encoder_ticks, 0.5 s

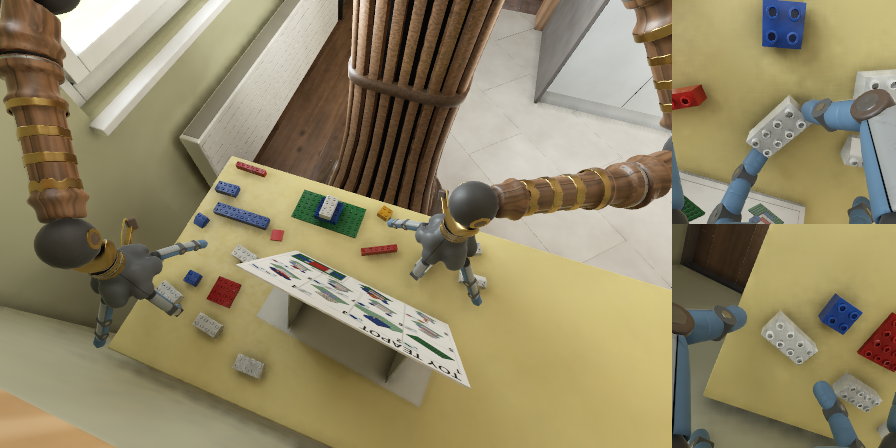R joints 45 81 -119 75 88 -60 -41, 744 -375 749, 0 0 -100, 30 95 0, 105, tips 0 -62 179, 145 0 158, 0 63 178, -146 0 157. L joints 74 55 -122 125 43 -88 35, 435 218 726, 1 0 -100, -89 46 0, 57, tips 0 37 178, 140 0 163, 0 -39 178, -138 0 165. Torso joints 353. Base. Camera 785 94 1493, -43 -16 -89, -35 94 0
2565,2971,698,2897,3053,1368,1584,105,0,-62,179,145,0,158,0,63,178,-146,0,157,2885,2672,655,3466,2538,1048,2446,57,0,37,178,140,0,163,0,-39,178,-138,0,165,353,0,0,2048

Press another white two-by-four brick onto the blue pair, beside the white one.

2565,2971,698,2896,3053,1368,1584,106,0,-63,179,145,0,157,0,63,178,-146,0,158,2807,2631,701,3504,2537,965,2522,42,0,9,163,125,0,173,0,2,154,-127,0,172,353,0,0,2048
